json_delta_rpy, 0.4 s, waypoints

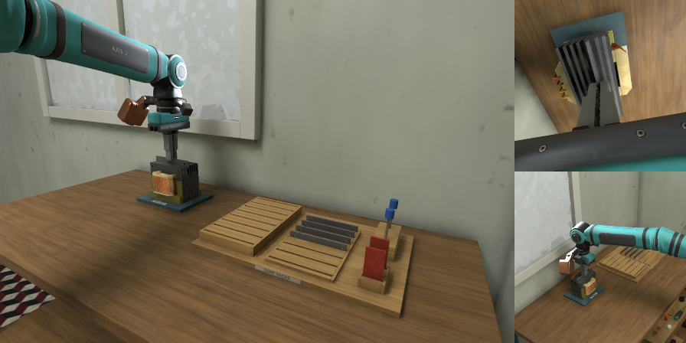R 791 -180 135, 0 0 -100, -92 40 0, 3. Camera -12 -509 324, 96 10 -27, 11 -99 1

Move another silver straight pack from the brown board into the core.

{"arm": {"position": {"x": -0.1, "y": 0.1, "z": -7.9}, "rotation": {"roll": -0.1, "pitch": -0.1, "yaw": 0.0}, "grip": 0.00}}
